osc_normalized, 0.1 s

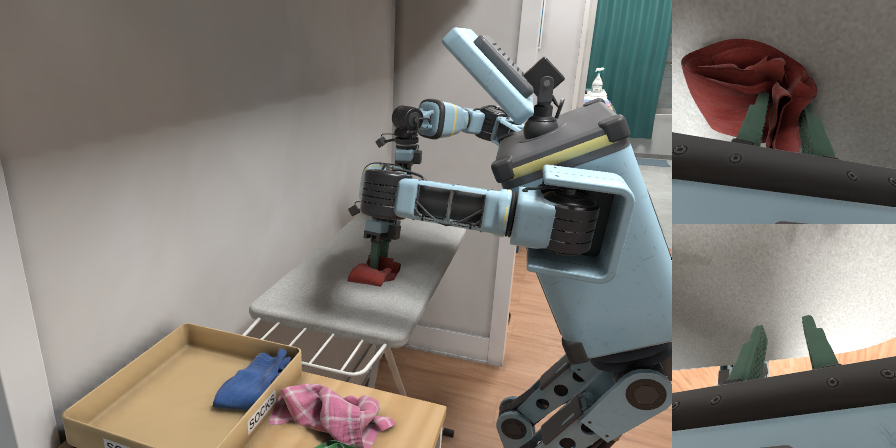R 461 -330 1032, -1 0 -100, 2 -100 0, 39. L 469 -30 899, 6 20 -98, -26 -94 -21, 33. Base. Camera 155 1249 1466, 30 -90 -33, -95 -32 -1

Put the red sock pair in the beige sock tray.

[0.000, 0.000, 0.000, 0.000, 0.000, 0.000, 0.28, 0.004, 0.010, 0.002, -0.004, -0.005, 0.001, 0.55, 0.000, 0.000, 0.000]
